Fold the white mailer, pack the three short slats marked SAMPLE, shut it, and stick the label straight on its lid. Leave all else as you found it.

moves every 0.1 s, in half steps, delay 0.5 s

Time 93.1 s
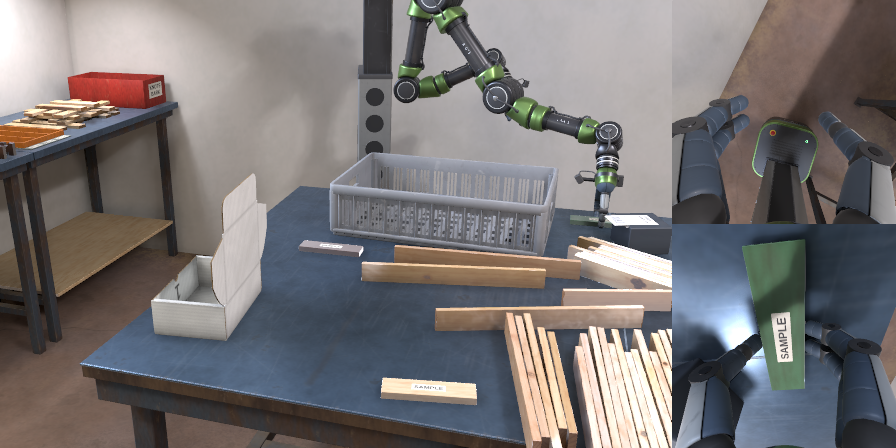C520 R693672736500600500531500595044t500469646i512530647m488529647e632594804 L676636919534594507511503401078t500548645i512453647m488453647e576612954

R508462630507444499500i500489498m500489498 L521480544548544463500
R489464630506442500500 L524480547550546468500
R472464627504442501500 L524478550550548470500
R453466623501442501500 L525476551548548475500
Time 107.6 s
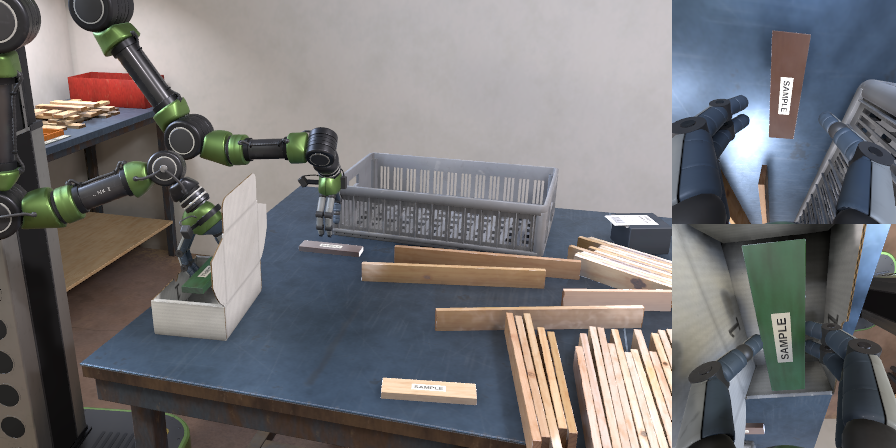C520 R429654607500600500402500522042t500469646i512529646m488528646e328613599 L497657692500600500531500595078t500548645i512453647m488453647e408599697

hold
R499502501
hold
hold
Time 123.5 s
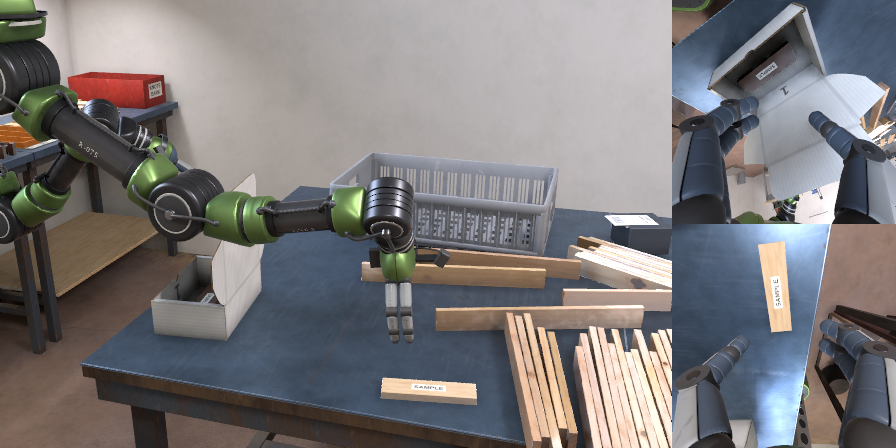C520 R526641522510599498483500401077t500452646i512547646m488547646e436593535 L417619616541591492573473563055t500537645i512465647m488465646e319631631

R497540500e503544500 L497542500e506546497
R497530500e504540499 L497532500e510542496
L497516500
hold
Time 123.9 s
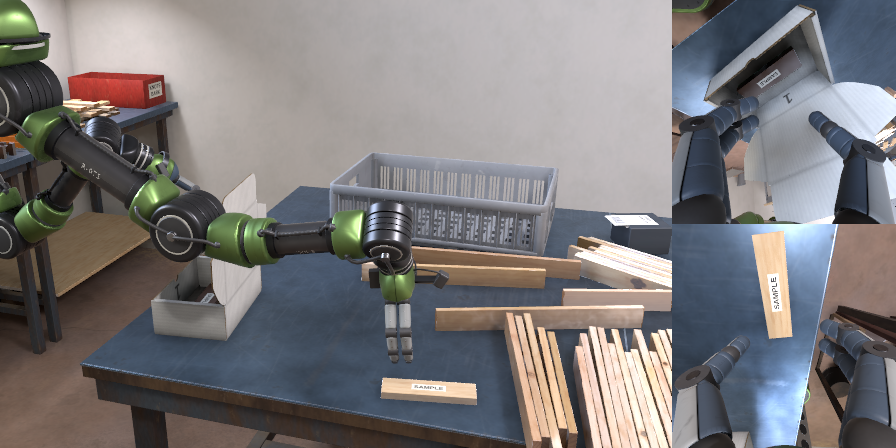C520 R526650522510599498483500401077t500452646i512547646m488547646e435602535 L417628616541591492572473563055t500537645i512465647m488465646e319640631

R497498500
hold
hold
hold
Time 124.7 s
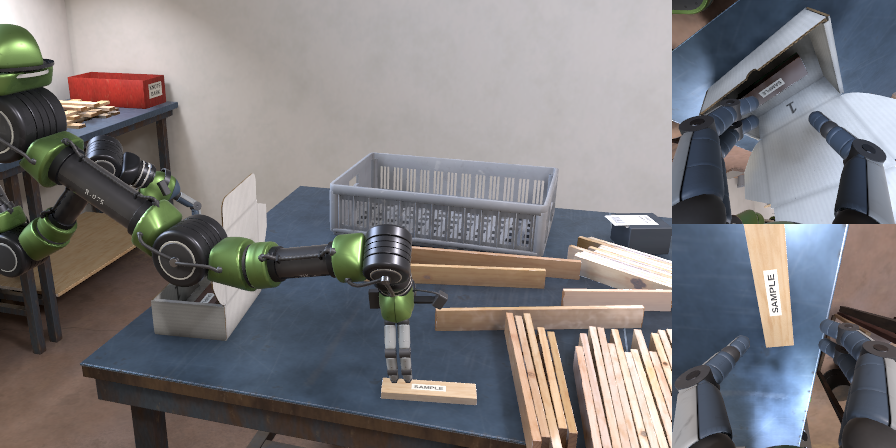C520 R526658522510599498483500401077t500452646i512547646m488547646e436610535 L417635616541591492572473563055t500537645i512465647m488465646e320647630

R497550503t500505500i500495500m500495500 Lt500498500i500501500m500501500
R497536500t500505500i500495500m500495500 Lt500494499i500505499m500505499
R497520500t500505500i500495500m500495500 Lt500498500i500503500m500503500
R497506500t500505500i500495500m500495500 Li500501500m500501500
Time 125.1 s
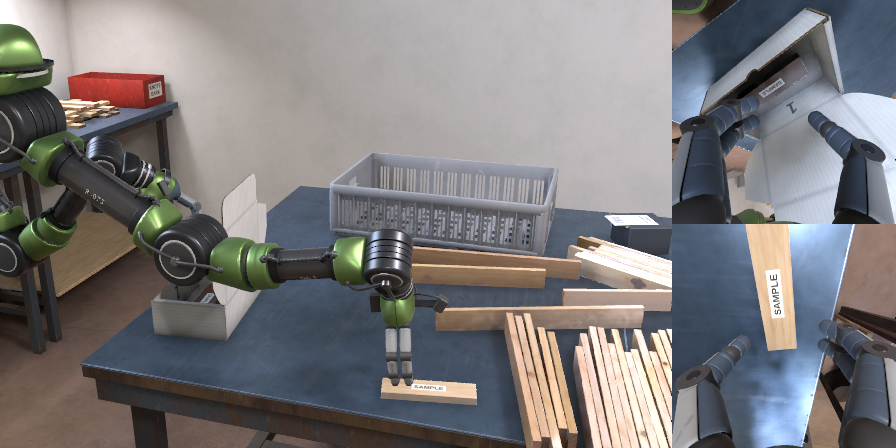C520 R527663524510599498484500401071t500455646i512544646m488543646e436610536 L417635616541591492572473563046t500532645i512469647m488469647e320647630

Rt500505500i500495500m500495500 Lt500495499i500504499m500504499
Rt500505500i500495500 Lt500498500i500502500m500503500
Rt500505500i500495500m500495500 Lt500497500i500503500
R496498501t500505500i500495500m500495500 Lt500501501i500500501
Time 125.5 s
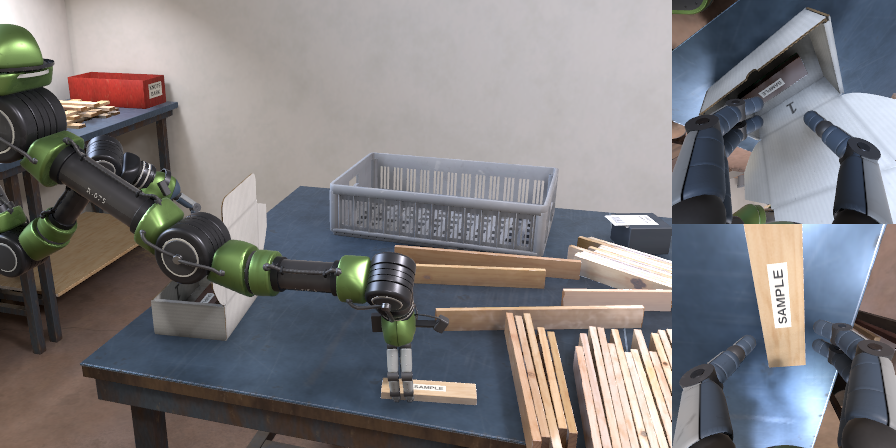C520 R527671524510599498484500401060t500461646i512539646m488538646e437609536 L417636616541591492573473563040t500528645i512472646m488471646e320647630

R496488501t500505500i500495500 Lt500497500i500503500m500502500
R496474501t500505500i500499500m500496500 Lt500501500i500500501m500500501
R497446500t500502500m500500501 Lt500501500i500499500
R497428500t500506498i500495499m500496499 Li500499500m500499500
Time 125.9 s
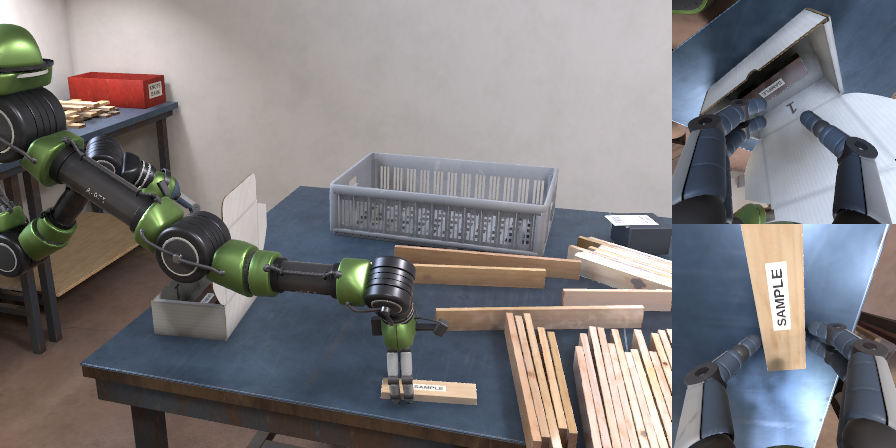C520 R527672524510599498484500401051t500466646i512534647m488534646e437609536 L417636616541591492573473563035t500526644i512474646m488474646e320647630

R497440500t500511497i500490498m500492498
R496466501t500513496i500488497m500489497
Ri500491498m500488498
R497496500t500512497m500486497
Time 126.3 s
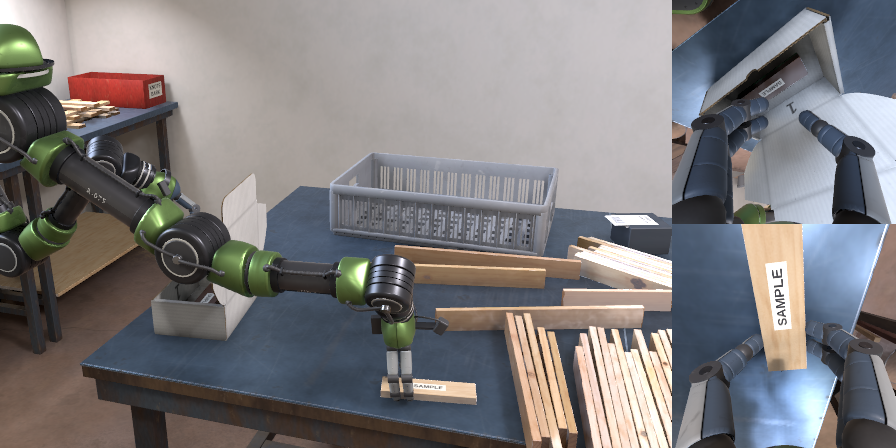C520 R527670525510599498484500401044t500469646i512531647m488531646e436610536 L417636616541591492573473563033t500525645i512476647m488475646e320647630

hold
hold
R497490500e503490500 L496490501e501492499
R497476500e503476500 L496478501e501478499
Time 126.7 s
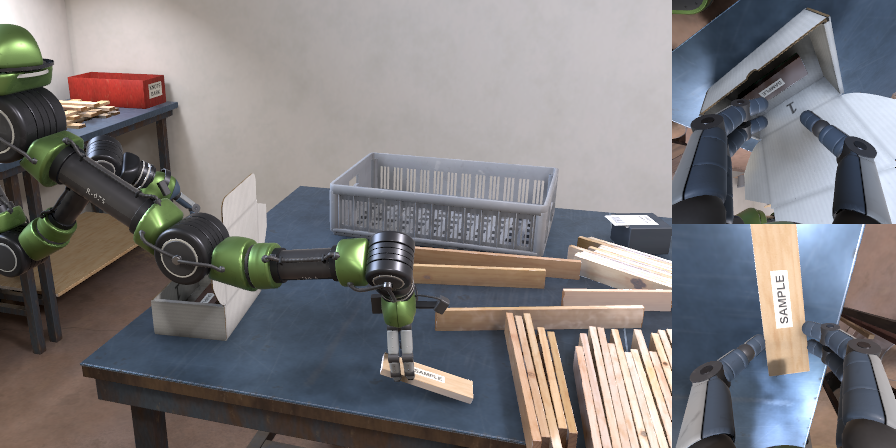C520 R527661525510599498484500401040t500472645i512526646m488532647e436610536 L417635616541591492572473563035t500527645i512475647m488474646e320647630

R497458500e503460500 L497460500e503462500
R496444501e503450500 L497446500e506450497
R496436501e503444500 L496438499e508446497
R496440501e503444500 L497442500e506446497
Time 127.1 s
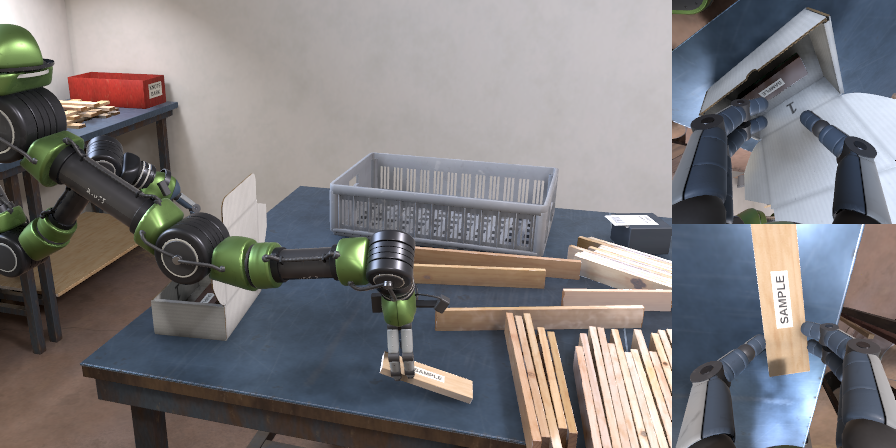C520 R527661525510599498484500401039t500473645i512526646m488531647e436610536 L417636616541591492573473563035t500527645i512475647m488474646e320647630

R497442500e503444500 L497444500e504446499
R497446500e503444500 L497448500e503448500
R497448500e503446500 L497450500e500450500
R496448501e501446499 L497452500e500450500
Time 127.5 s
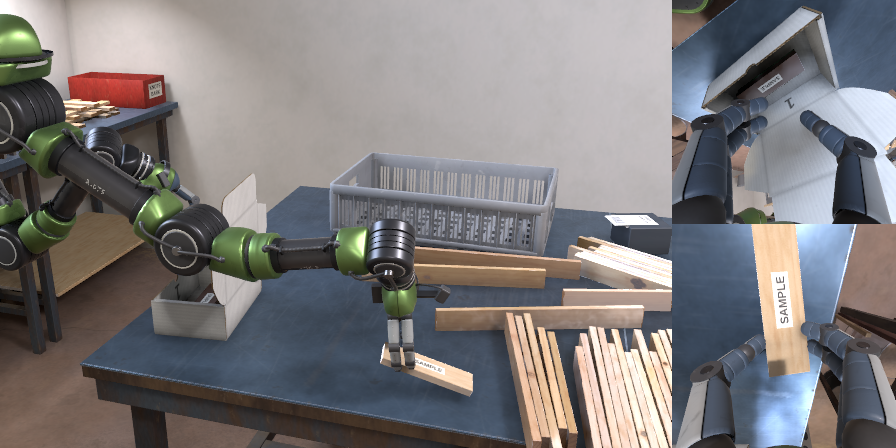C520 R527655524510599498484500401039t500473645i512527646m488531647e436604536 L417630616541591492572473563035t500527645i512475647m488474646e321642630

R496446501e501446499 L497450500e501448499
R496446501e501446499 L496448501e501448499
R497450500e501446499 L496452501e500450500
R497460500e501448499 L497462500e494454503
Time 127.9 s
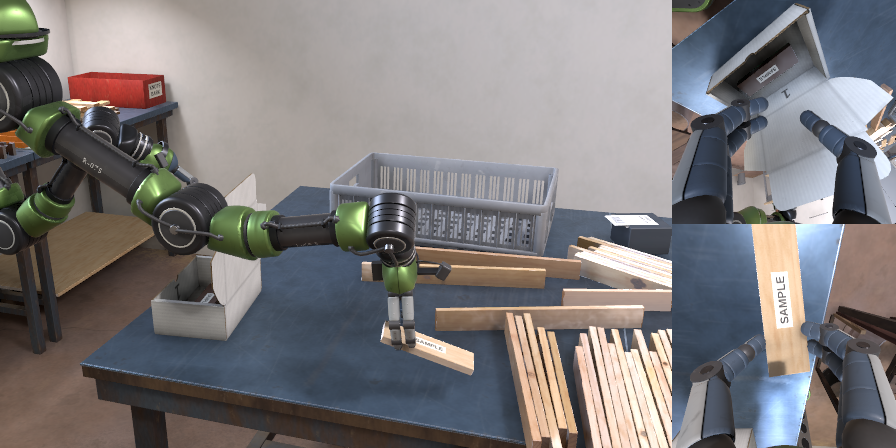C520 R527645525510599498484500401039t500473645i512527646m488531647e436595536 L417619616541591492573473563035t500527645i512475647m488474646e321633630

Re501462499 L497478500e494468503
hold
hold
hold
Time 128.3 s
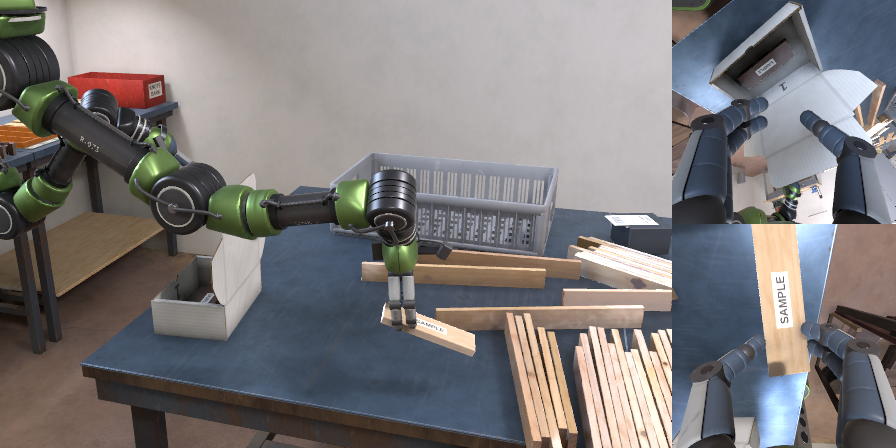C520 R527636525510599498484500401039t500473645i512527646m488531647e436586536 L417610616541591492573473563035t500527645i512475647m488474646e321624630

hold
hold
R494494500
B501501496
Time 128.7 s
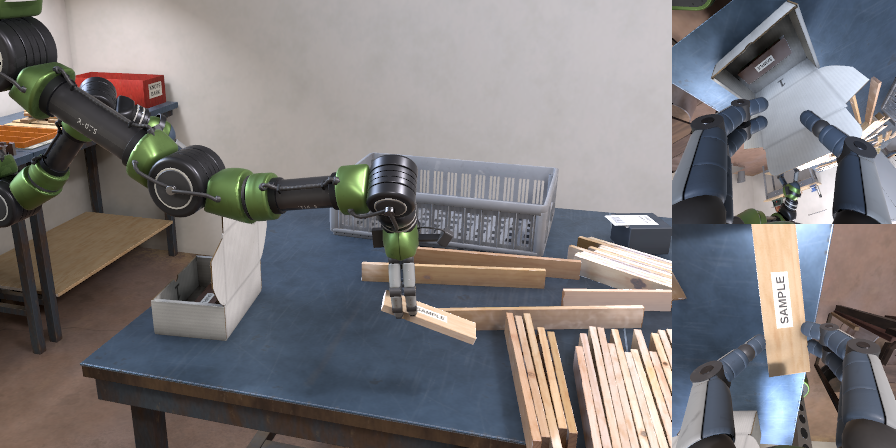C520 R527631525510599498484500401039t500473645i512527646m488531647e436580536 L417606616541591492573473563035t500527645i512475647m488474646e320618631

B501504487
R497496500 B502507476
B504510466
B505513457
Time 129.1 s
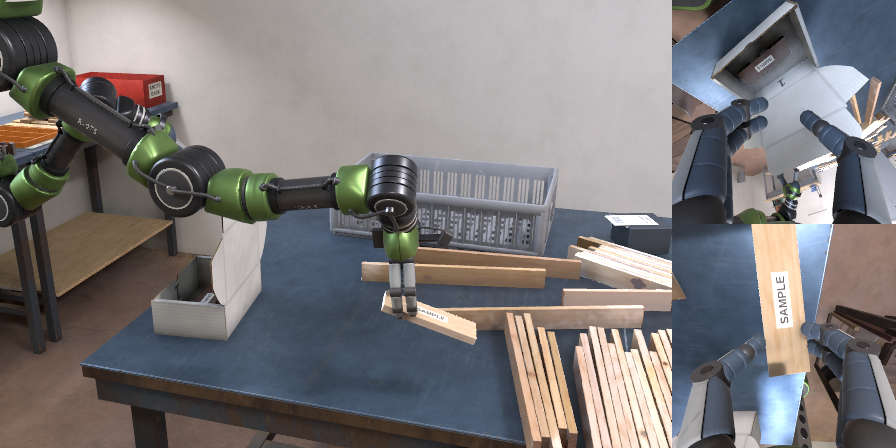C520 R527631525510599498484500401039t500473645i512527646m488531647e436580536 L417606616541591492573473563035t500527645i512475647m488474646e320618631

B506515448
B507517440
B508519434
B508520429
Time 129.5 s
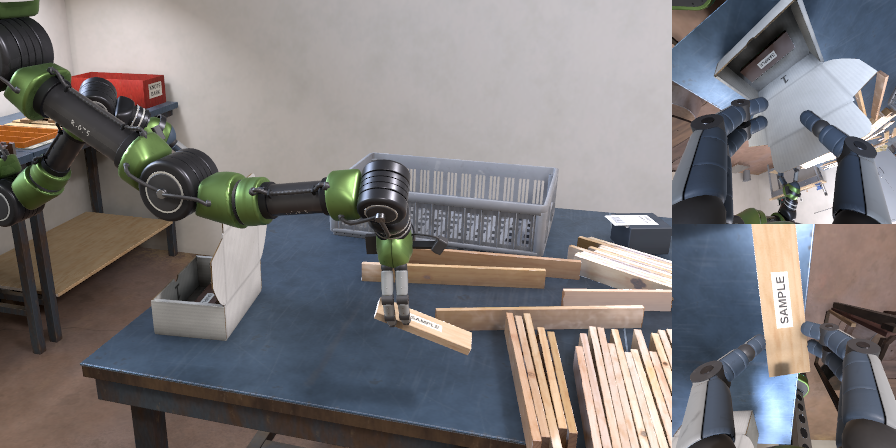C520 R523631515510599498479500402039t500473645i512527646m488531647e433580533 L417606612541591490576473559035t500527645i512475647m488474646e321618632

Ri500494499m500485496 B508521425
B509522422
B509523422
B509522423
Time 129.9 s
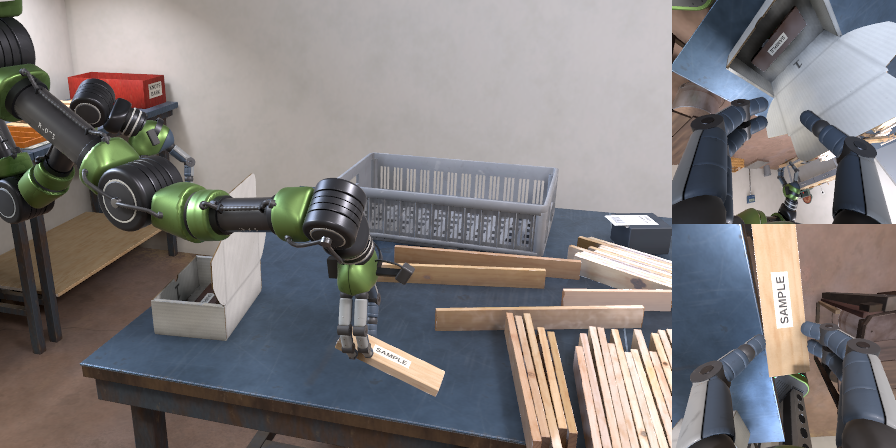C520 R505631488509599496463500407039t500473645i512527646m488531647e421580520 L417606601539591483585473546035t500527645i512475647m488474646e325618636

B509521425
B509520428
B508519434
B507517441
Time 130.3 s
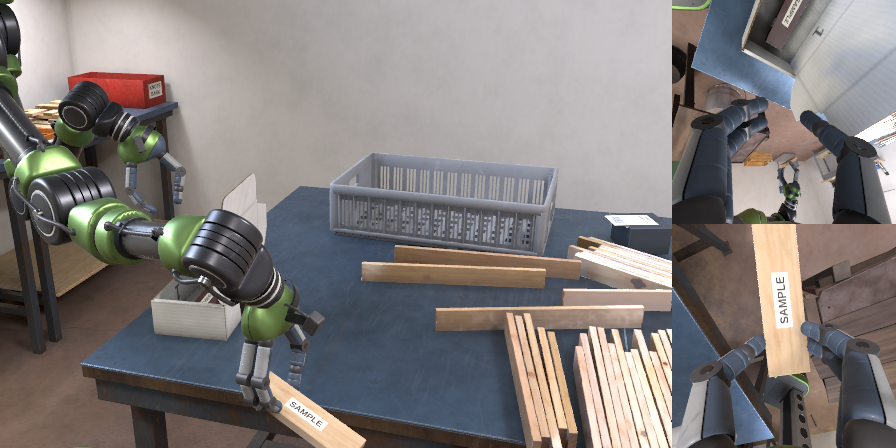C520 R473631454508599494443500418039t500473645i512526646m488531646e400580506 L414606585534591475593473525035t500527645i512475647m488474646e332618640

B505515448
B504512456
B504509466
B503507477
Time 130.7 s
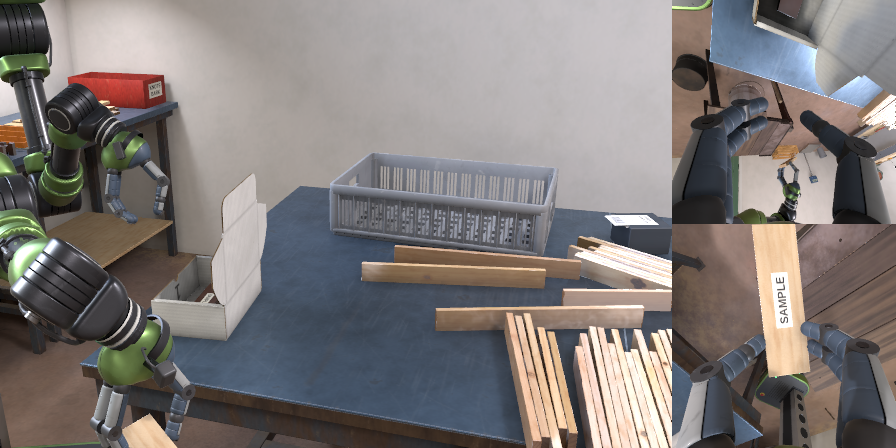C520 R436631430507599492426500433039t500473645i512526646m488531646e375580497 L407606571527591468596473504035t500527645i512475647m488474646e340618643

B501504487
hold
hold
hold
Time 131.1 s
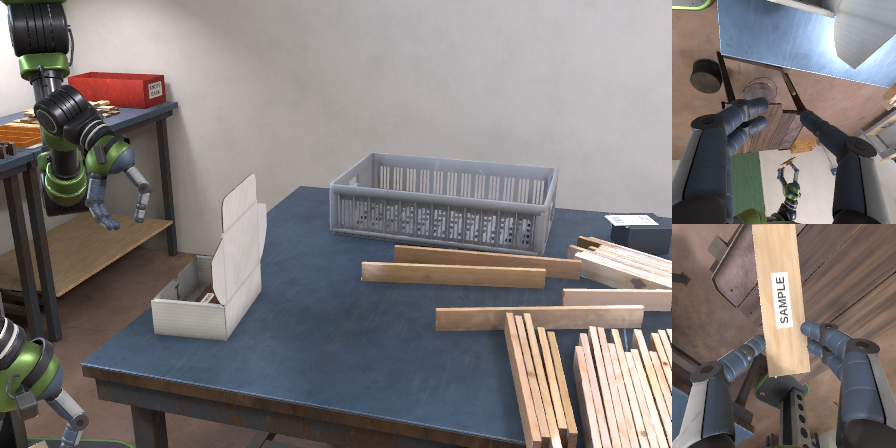C520 R406631419506599491416500446039t500473645i512526646m488531646e354580494 L400606562522591464595472488035t500527645i512475647m488474646e347618643

hold
hold
R497504517482470499500 L503498514500500503500
R494514531462440496500 L508500525501498504500
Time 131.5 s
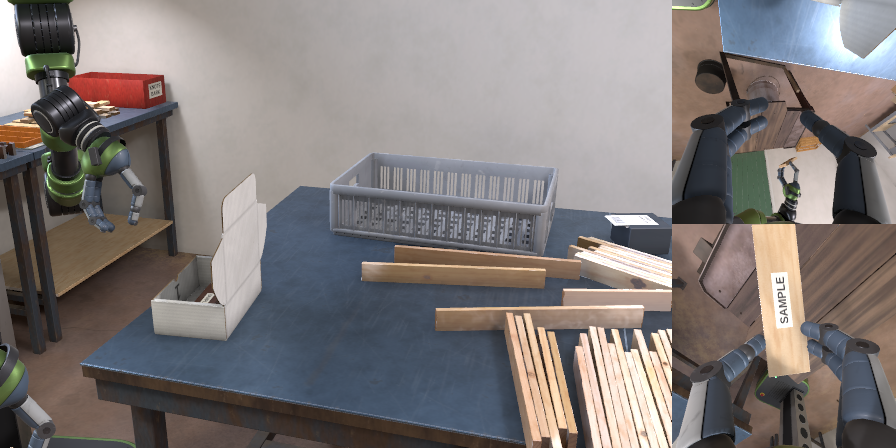C520 R402631417505599491415500448039t500473645i512526646m488531646e351580494 L400606560521591463595473486035t500527645i512475647m488474646e348618643

R493522544451418493500 L513500533500498506500
R493520547448412493500 L516500535500496506500
R496518547448412493500 L517500534500496506500
R497516548449412491500 L517502534501496507500
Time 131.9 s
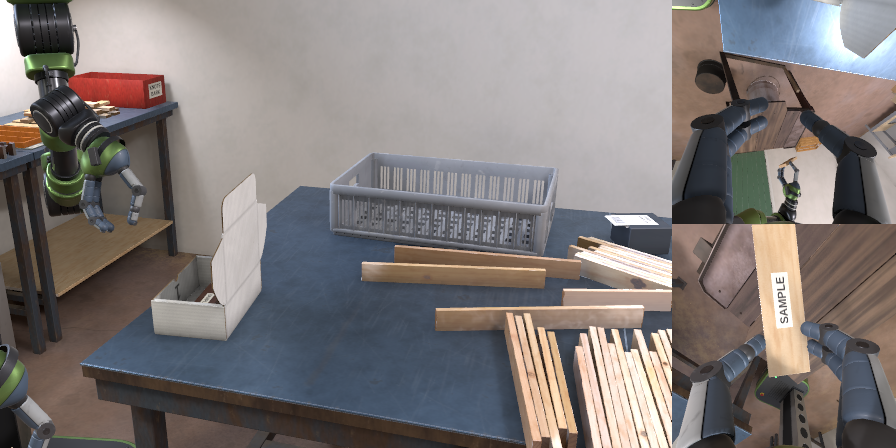C520 R402631417505599491415500447039t500473645i512526646m488531646e351580494 L400606560521591463595473486035t500527645i512475647m488474646e348618644

R499512549449412491500 L518502535501498507500
R500508551448412490500 L518502535500498508500
R500506554448412490500 L520500537499498507500
R499504555449412491500 L520500537499498507500
